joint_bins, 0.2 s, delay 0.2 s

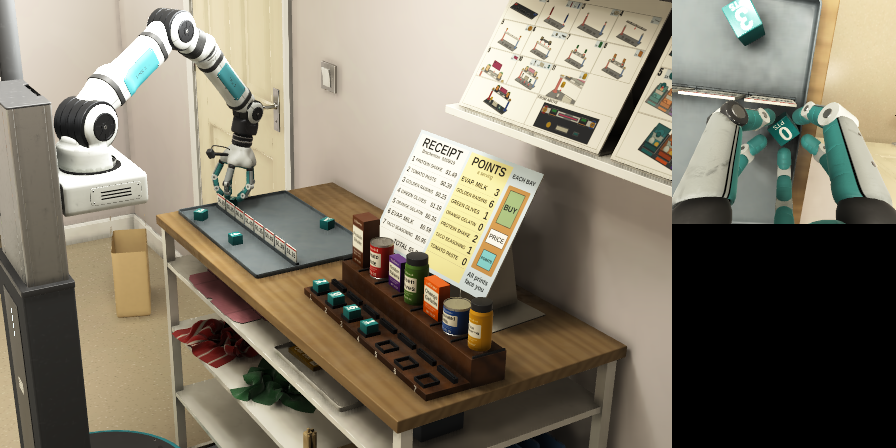R joints -27 54 84 8 54 -22, 545 278 42, -24 1 -97, 71 68 -17, 44, tips 0 -30 147, 28 -9 146, 18 24 147, -17 24 146, -29 -9 146. Torso joints 779. Base. Camera -545 -2239 1003, 46 81 -36, 87 -50 0

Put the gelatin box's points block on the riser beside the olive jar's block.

128 128 128 128 128 128 69 128 129 128 128 129 128 128 128 128 128 128 128 128 128 128 128 128 128 128
